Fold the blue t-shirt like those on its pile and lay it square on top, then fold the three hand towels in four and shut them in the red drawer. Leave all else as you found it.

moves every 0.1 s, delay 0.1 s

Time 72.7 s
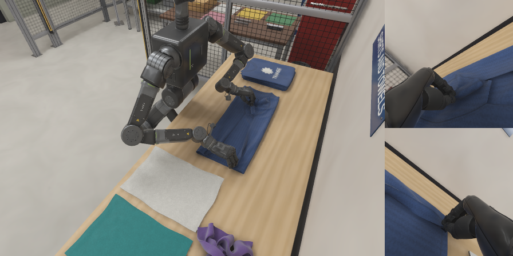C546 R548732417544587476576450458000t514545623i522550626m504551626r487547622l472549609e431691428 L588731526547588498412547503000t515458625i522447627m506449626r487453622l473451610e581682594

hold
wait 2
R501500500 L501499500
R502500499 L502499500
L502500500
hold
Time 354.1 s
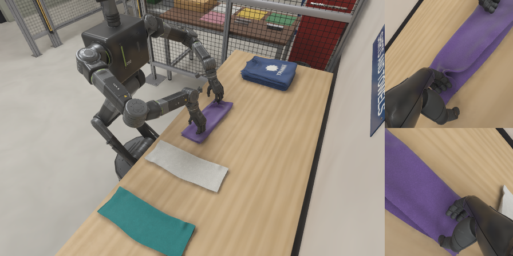C546 R502732479467593518581538456046t515516624i521577626m504578625r487578622l472580609e438663430 L529733542487598516438479576046t515484624i521423626m504422625r487422622l472420609e492672625

Rm500501501
Ri500502500 Li500498499
Li500497499
hold
L499500500
Rm499501500 L499500502500502500500i500498501
R499500499 L500500504500505500500m499500500
L501499506501506500500
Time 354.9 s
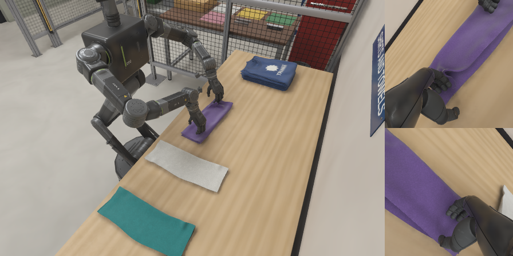C546 R502732479467593518581538456047t515516624i521578625m504578625r487578622l472580609e438663430 L529733542487598516439479576047t515484624i521421625m505422626r487422622l472420609e492671626

L502499507501506500500
Rm500502501 L502500507500507500500i500501500m500500499
L502499507500507500500
R498501500 L503499507501507500500i500502500
L503499507501508500500
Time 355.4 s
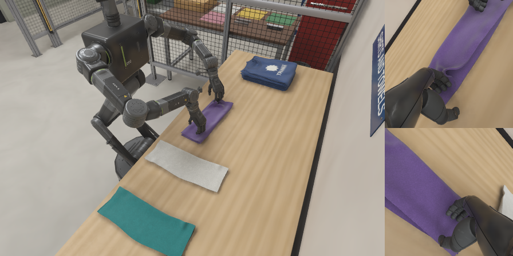C546 R502732479467592518581538456047t515516624i521578625m504578626r487578622l472580609e438663430 L531733546489598517449480583048t515484624i521420626m504422625r487422622l472420609e492669628

R498500499 L504499508500508500500i499502500
Ri501501500m501501500 L504499508500507500500i499503500
L504499507500507500500
R499501499 L504499506500507500500
Ri500501500 L504499505501507500500
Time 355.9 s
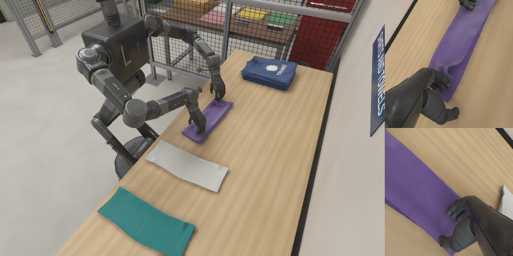C546 R501732479467593518581538456047t515516624i521578625m504578625r487578622l472580609e438663430 L533733550492598519461479590047t515484624i521422626m504422625r487422622l472420609e492667629

L505499505501507500500
L504499505500506500500
L504499505500505500500
hold
Rm499502500 Li500499500
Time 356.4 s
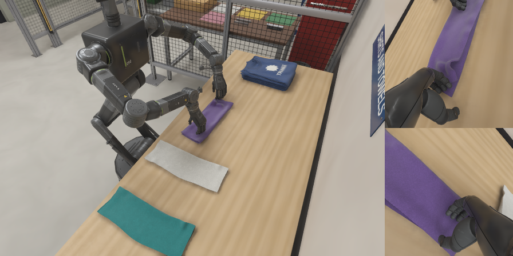C546 R502732479467592518581538456046t515516624i521577625m504578625r487578622l472580609e438663430 L536733553494598520472479594046t515484624i521423626m504422625r487422622l472420609e492666630

hold
Ri499502500
R498498500 L499497500i500501500r500502500l500501500
R498487500 L500486501i501500500r500501500l501500500
R498476499i500501501 L501474502l501500500
R498471498500500498500i500499500m501500500 L500470501499503500500l500499500
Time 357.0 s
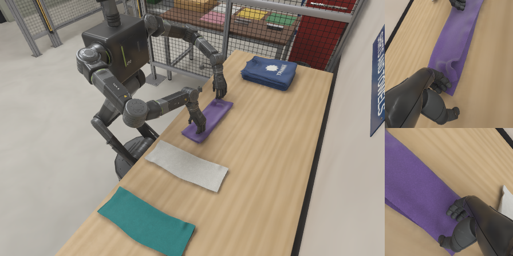C546 R501730479466592518581538456048t515516624i521579625m503579625r487578622l472580609e438662429 L536731553494598520472479594046t515484624i521423626m504422625r487423622l472421609e492665630

R497473498499500496500m501499500 L498474498498506500500
R492477494497500494500 L496477490497509499500i499500500
R487479488495500492500m500499500 L494480481496512499500
R482482483495500491500 L492482471496514500500
R478484478495500491500e476490477 L491484464496515500500
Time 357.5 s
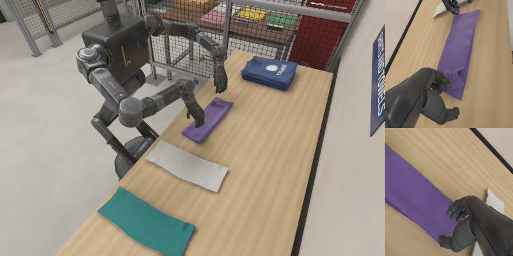C546 R499717477475596514584529454047t515516624i521578625m504578625r487578622l472580609e435656423 L536718550497599517484483597047t515484624i521423626m504422625r487423622l472420609e494662630

R475486476495499490500e472491477 L490487459496515500500
R473488477495499490500e469493478 L488491459495515499500
R474490480494500490500e470495481 L488495462495514500500
R475491482494500489500 L488498464496514500500
R475492484494500488500 L488501465496513500500
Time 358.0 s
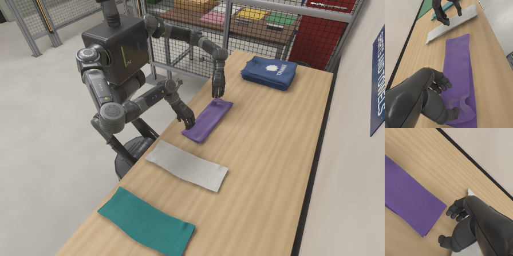C546 R487711464493600504588508453047t515516624i521578625m504578625r487578622l472580609e420652412 L531713529501600509511491599047t515484624i521423626m504422625r487423622l472420609e500667616

R474494485493500488500 L487503466496512501500
R474495487493500489500 L487505467497512501500
R476496488494500490500 L487506469497511501500
R476497490495500490500 L487508470497510501500
R479497492495500491500 L489508474497509500500
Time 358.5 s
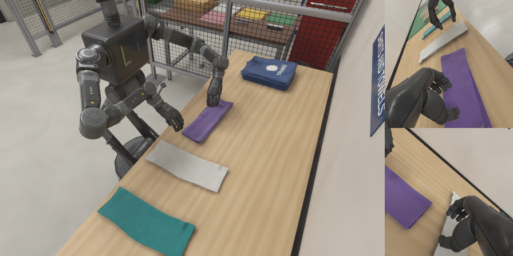C546 R475707456514599492587484453047t515516624i521578625m504578625r487578622l472580609e403653405 L525715511500600502534498594047t515484624i521423626m504422625r487423622l472420609e504673601

R487498495 L493505484498506500500
R495500499
R499500501500500500500e501497500
hold
R500498501
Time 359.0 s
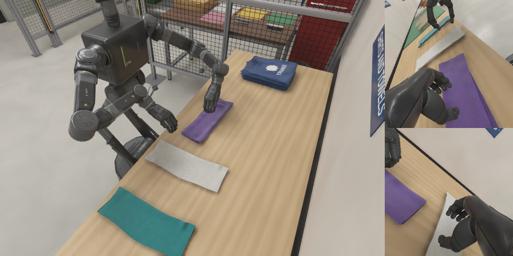C546 R470707454522597488585475454047t515516624i521578625m504578625r487578622l472580609e396654404 L522718503500600500542500591047t515484624i521423626m504422625r487423622l472420609e504675594

hold
hold
hold
R500499502 L499499502
hold
hold
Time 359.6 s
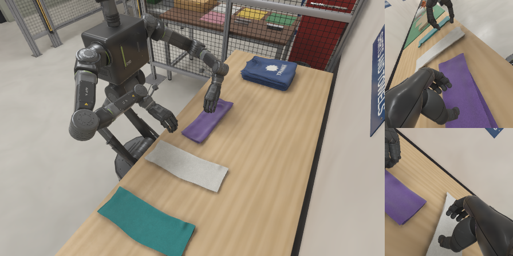C546 R470707454522597488585475454047t515516624i521578625m504578625r487578622l472580609e396654404 L522718503500600500542500591047t515484624i521423626m504422625r487423622l472420609e504675594

R499499501
hold
L500504500500502500500
L500513499500504500500
L500521498500507500500
L500525498500508500500
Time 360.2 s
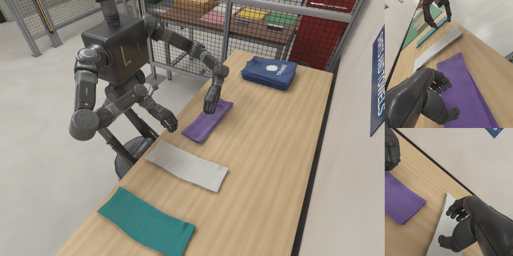C546 R470707454522597488585475454047t515516624i521578625m504578625r487578622l472580609e397654404 L522722503500600500546500589047t515484624i521423626m504422625r487423622l472420609e504676593

L500525499500507500500
L500524500500505499500
L500517501e499503496
L499507501
L500500501500500500500
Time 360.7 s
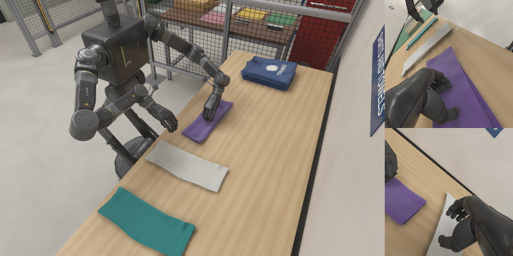C546 R470707454522597488585475454047t515516624i521578625m504578625r487578622l472580609e397654404 L522734503500600500554500584047t515484624i521423626m504422625r487423622l472420609e502679588

hold
hold
L499499500
L499501501
L499503501
L499503501
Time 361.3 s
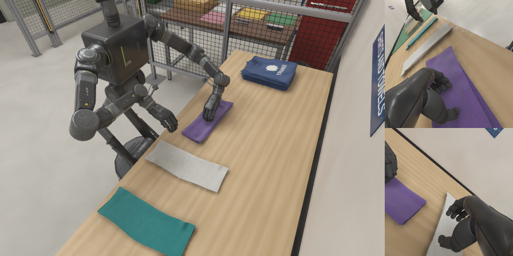C546 R470707454522597488585475454047t515516624i521578625m504578625r487578622l472580609e397654404 L522734503500600500554500584047t515484624i521423626m504422625r487423622l472420609e502679588

L499503501m500501501
L500503501
L500503501i501500500
Lt500499501
hold
L499503501
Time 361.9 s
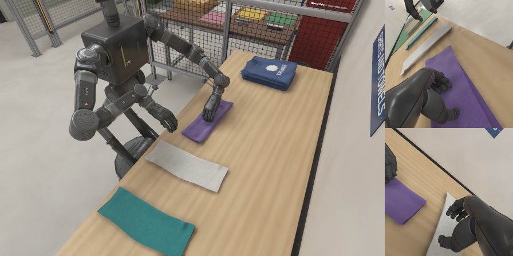C546 R470707454522597488585475454047t515516624i521578625m504578625r487578622l472580609e397654404 L522735502500600500554500584046t515484624i521423625m504423625r487423622l472420609e502680588

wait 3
Lt500498499
Lm500499500
hold
hold
Lt500495500i500505500m500505500r500505500l500505500
hold
Li500505500r500505500
L500504502t500496500i500505500m500505500r500505500l500505500
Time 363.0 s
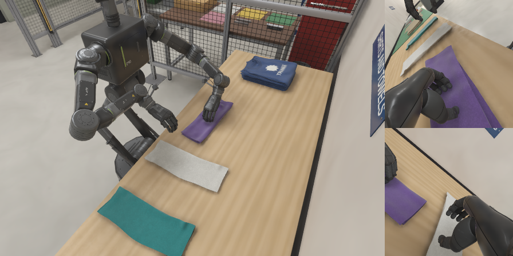C546 R470707454522597488585475454047t515516624i521578625m504578625r487578622l472580609e397654404 L522735502500600500554500584041t515481624i521426626m504426625r487426622l472424609e502680588

Lt500496500i500505500r500505500l500505500
Lt500496500i500506500m500504500r500505500l500505500
L500503502t500495500i500506500m500504500r500505500l500505500
Lt500495500i500506500m500504500r500505500l500505500
Lt500494500i500507500m500504501r500505500l500505500
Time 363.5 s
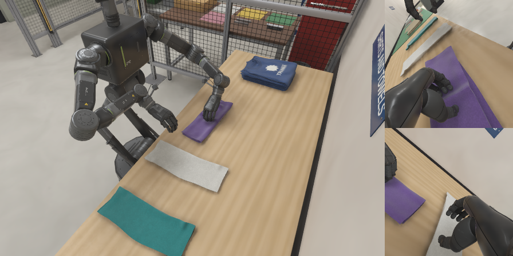C546 R470707454523597488585475454047t515516624i521578625m504578625r487578622l472580609e397654404 L522735502500600500554500584033t515479625i521431626m504431625r487433622l472430609e502680588

Lt500494499i500508499m500505500r500505500l500505500
Lt500493500i500509499m500505500r500505500l500505500
Lt500493500i500509499m500506500r500505500l500506500
Lt500494500m500505500r500505500l500506500
Lt500493500i500507500m500505500r500505500l500506500
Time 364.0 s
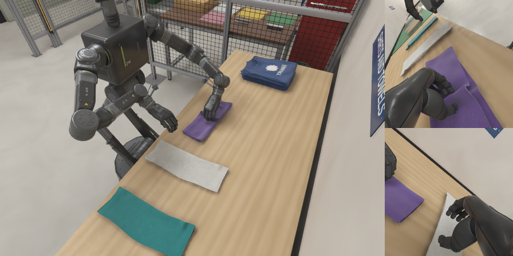C546 R470707454522597488585475454047t515516624i521578625m504578625r487578622l472580609e397654404 L522735502500600500554500584021t515474625i521439626m504437625r487441622l472439609e502680588

Lt500492499i500507499m500506499r500506500l501506500
Lt501492499i500508499m500505500r500506500l501506500
Li500508499m500505500r500506500l500506500
Lt501497499i499507499m500505500r500506499l500505500
Li499502499m500506500
